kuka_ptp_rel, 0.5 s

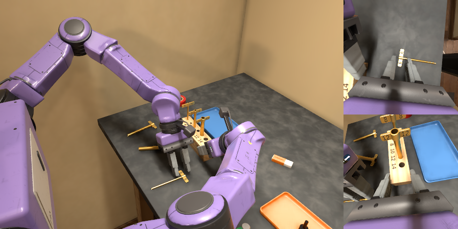R joints 101 11 63 62 141 57 -85, 596 86 43, -4 71 -70, 100 5 0, 50. L joints 122 34 49 107 116 49 -54, 483 56 24, 3 -44 -90, -100 -3 -2, 28. Torso joints 665. Camera 220 -481 658, 32 74 -59, 91 -40 -1

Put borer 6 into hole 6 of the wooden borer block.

R: PTP_REL {A1 -0.09, A2 -0.08, A3 0.01, A4 -0.22, A5 0.00, A6 0.13, A7 -0.11}
R: GRIP(41.6)
L: PTP_REL {A1 -0.38, A2 -0.09, A3 0.07, A4 -0.28, A5 -0.04, A6 -0.01, A7 -0.15}
L: GRIP(0.0)
